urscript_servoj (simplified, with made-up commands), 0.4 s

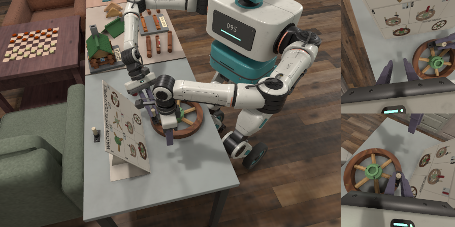R joints 96 43 -111 96 -64 46 -44, 498 -87 88, 6 54 -84, 99 -12 0, 16. L joints 95 17 -94 70 -85 89 24, 552 90 144, 1 0 -100, -48 -88 0, 39. Torso joints 225. Base. Camera 852 521 910, -38 -52 -77, -77 64 -5
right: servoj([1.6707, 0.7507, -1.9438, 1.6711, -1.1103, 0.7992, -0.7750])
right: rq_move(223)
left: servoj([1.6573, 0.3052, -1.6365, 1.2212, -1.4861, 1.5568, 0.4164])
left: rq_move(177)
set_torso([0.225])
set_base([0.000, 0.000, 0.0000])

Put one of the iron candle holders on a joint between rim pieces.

right: servoj([1.6390, 0.7390, -1.9549, 1.6592, -1.1356, 0.7695, -0.7790])
right: rq_move(255)
left: servoj([1.6574, 0.3061, -1.6365, 1.2224, -1.4862, 1.5567, 0.4169])
set_base([0.000, 0.000, 0.0003])
